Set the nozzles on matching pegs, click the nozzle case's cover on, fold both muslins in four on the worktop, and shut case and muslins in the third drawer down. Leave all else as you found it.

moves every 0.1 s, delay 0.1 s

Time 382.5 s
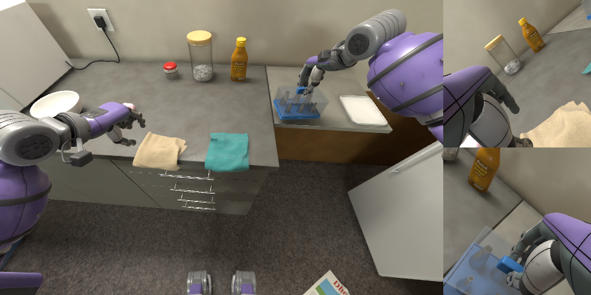C554 R568580367500600500490500599008t516537622i524560624m505560624r490542556e603550278 L440585324511595528466530411025t514481624i515426625m507456574r490459566e398583231 E500554

R494497486500487500500
R494497486499486500500
R494496487499486501500i496482492m500484492r500501500
R493496487500487501500
R493496486500487500500
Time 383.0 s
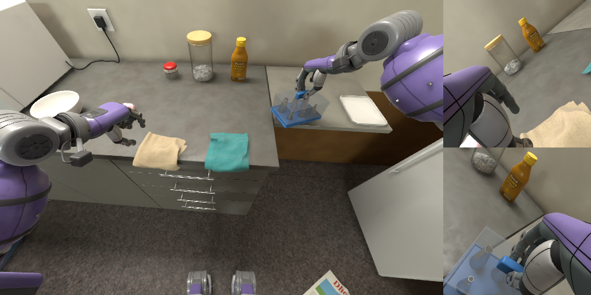C554 R565579360500600500465500594008t516537622i524560624m506560624r490543556e607549274 L440585324511595528466530411025t514481624i515426625m507456574r490459566e398583231 E500554

R494497486500486500500
R494497487500486500500
R494496487500487500500
R494496487500487500500
R494497486500486500500
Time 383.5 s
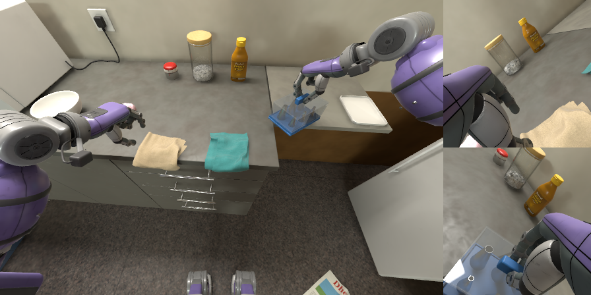C554 R562577352500600501443500582008t516537622i523560624m506560624r490543556e609549270 L440585324511595528466530411025t514481624i515426625m507456574r490459566e398583231 E500554

R494497486499486500500
R494496486499487500500
R494496487500487500500
R493497487500486500500
R493497486500486501500
